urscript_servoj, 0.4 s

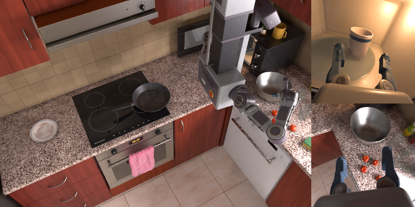R joints 149 89 57 137 53 -27 68, 315 -195 253, 32 69 -65, 94 -14 31, 72. L joints 71 64 48 95 -70 41 73, 482 410 101, 97 26 0, 26 -97 -2, 72. Torso joints 592. Base. Camera -674 -1037 1536, 15 62 -77, 95 -31 -6
servoj([2.5967, 1.5485, 0.9930, 2.3969, 0.9329, -0.4786, 1.1947]) # right
rq_move(0) # right
servoj([1.2477, 1.1231, 0.8308, 1.6563, -1.2171, 0.7149, 1.2712]) # left
rq_move(0) # left
set_torso([0.592])
set_base([0.000, 0.000, 0.0000])

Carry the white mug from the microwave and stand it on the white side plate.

servoj([1.3685, 1.2114, 0.7925, 1.4806, -0.8626, 0.3214, 1.5741]) # left
